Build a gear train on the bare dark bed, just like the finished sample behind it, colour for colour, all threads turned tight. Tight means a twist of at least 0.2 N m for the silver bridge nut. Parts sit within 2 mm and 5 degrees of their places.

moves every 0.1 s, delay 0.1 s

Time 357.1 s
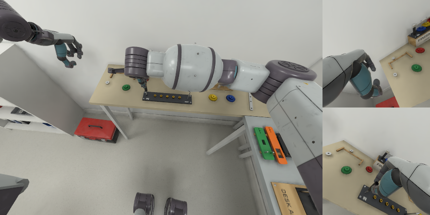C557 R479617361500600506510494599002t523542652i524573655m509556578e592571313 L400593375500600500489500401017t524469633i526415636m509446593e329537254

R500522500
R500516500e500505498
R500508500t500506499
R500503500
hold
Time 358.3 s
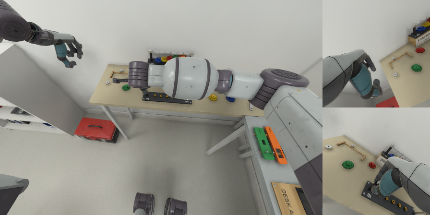C557 R479625361500600506510494599005t522541653i524575655m509556578e592574312 L400593375500600500489500401017t524469633i526415636m509446593e329537254

Rt500497500i499503500
Rt500495500i499505500m500498503
Rm500499505
Ri500503500m500499510
Ri500502500
Rt500499500m500500504
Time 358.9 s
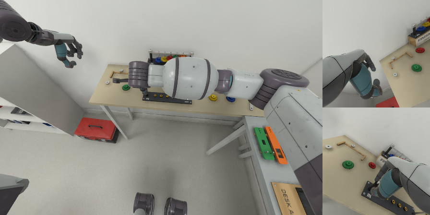C557 R479625361500600506510494599011t522536653i523580655m509554587e592574312 L400593375500600500489500401017t524469633i526415636m509446593e329537254

R500498500m500500503
R500485500m500500503
R502470501
R514464502500501500500m499500503e512480502
R528470504e524480496
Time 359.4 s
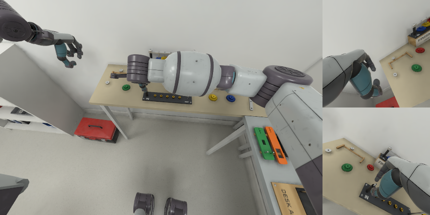C557 R483614361500600506510494599012t522535653i523581655m509554592e594570313 L400593375500600500489500401017t524469633i526415636m509446593e329537254

R544482506499502500500e537486488
R553494506499503500500e543493481
R557502507499504500500e546496476
R557503507500504500500e545496473
R557503506500503499500e542495472
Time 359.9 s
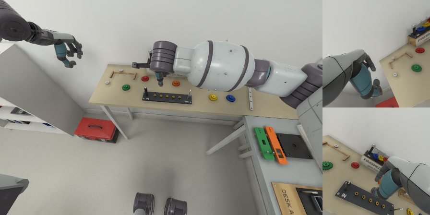C557 R507611364500600506515494599012t522535653i523581655m508554592e615565303 L400593375500600500489500401017t524469633i526415636m509446593e329536254

R557503506500503499500e542495470
R557503507500503500500e539494469
R557504507499504500500e538494468
R557503507499504500500e535493468
R557502507500503500500e532493467
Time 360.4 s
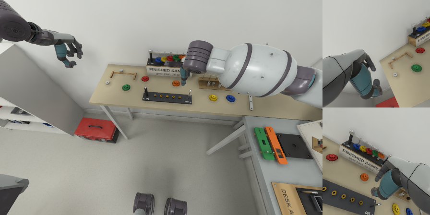C557 R537613367501600505521495598012t522535653i523581655m508554592e635562286 L400593375500600500489500401017t524469633i526415636m509446593e329536254

R557503507500503500500e531493466
R557503507500504500500e528492467
R557503506500504500500e526493467
R557503507500503500500e524492468
R557503507500503499500e522491469
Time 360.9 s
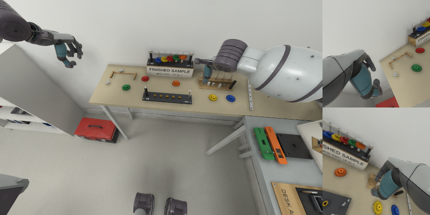C557 R566614371501600505527495596012t522535653i523581655m508554592e650558269 L400593374500600500489500401017t524469633i526415636m509446593e329537254

R556503507500503499500
R556502507500504500500
R556504506500504500500
R556503506501504500500e514492474
R553503506501503500500e512491477
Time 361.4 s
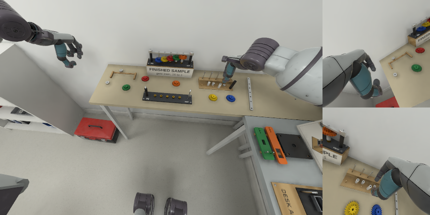C557 R598616374501600504533495594012t522535653i523581655m508554592e658555255 L400593375500600500489500401017t524469633i526415636m509446593e329537254

R545501505500502500500
R534502504500502500500
R519501502
hold
R500500500
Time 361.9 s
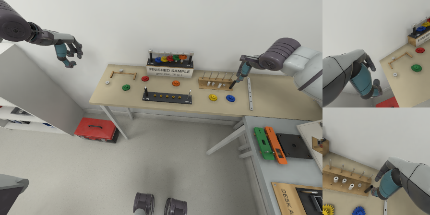C557 R610617375501600504535495593012t522535653i523581655m508554592e660553249 L400593375500600500489500401017t524469633i526415636m509446593e329537254

hold
R500502500
R498510501
R497518501
R497521500
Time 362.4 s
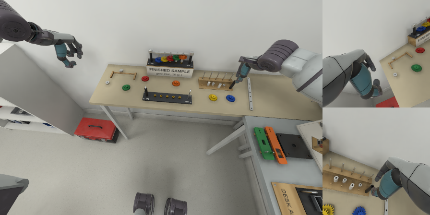C557 R609620376501600505535495594012t522535653i523581655m508554592e660555250 L400593375500600500489500401017t524469633i526415636m509446593e329537255

R499517499
R500510500
R500503500
hold
hold
Rt500502500i500498500
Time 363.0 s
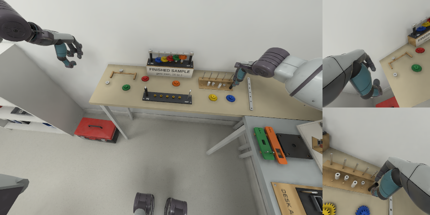C557 R609625376501600505535495593012t522535653i523581655m508554592e659557250 L400593375500600500489500401017t524469633i526415636m509446593e329537254

Rt499505500i500495500
hold
Rt499505500i500495500
Rt500504500i501495500
Rt500504500i500495500
Rt501500500i500499500
